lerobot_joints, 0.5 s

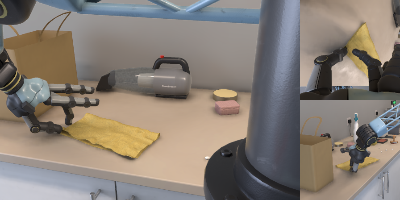R joints -98 84 -47 52 14 61 122, 376 809 36, 55 -22 -81, 55 -64 54, 14, tips 0 -20 176, 30 124 158, 0 17 178, -30 122 159. Torso joints 690. Camera -197 212 424, 82 43 -38, 46 -89 -3
{"j1.pos": -97.8, "j2.pos": 83.7, "j3.pos": -47.2, "j4.pos": 52.5, "j5.pos": 14.5, "j6.pos": 60.9, "j7.pos": 121.5, "grip.pos": 9, "thumb_x.pos": 0.0, "thumb_y.pos": -19.9, "thumb_z.pos": 175.9, "index_x.pos": 30.3, "index_y.pos": 123.7, "index_z.pos": 157.7, "middle_x.pos": 0.0, "middle_y.pos": 17.2, "middle_z.pos": 177.9, "ring_x.pos": -30.3, "ring_y.pos": 122.1, "ring_z.pos": 159.4, "t1.pos": 689.6}

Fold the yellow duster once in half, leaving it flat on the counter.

{"j1.pos": -97.9, "j2.pos": 83.6, "j3.pos": -47.2, "j4.pos": 52.0, "j5.pos": 14.4, "j6.pos": 61.4, "j7.pos": 121.6, "grip.pos": 9, "thumb_x.pos": 0.0, "thumb_y.pos": -19.6, "thumb_z.pos": 176.0, "index_x.pos": 30.3, "index_y.pos": 124.7, "index_z.pos": 156.7, "middle_x.pos": 0.0, "middle_y.pos": 17.5, "middle_z.pos": 178.3, "ring_x.pos": -30.3, "ring_y.pos": 125.1, "ring_z.pos": 156.9, "t1.pos": 689.6}
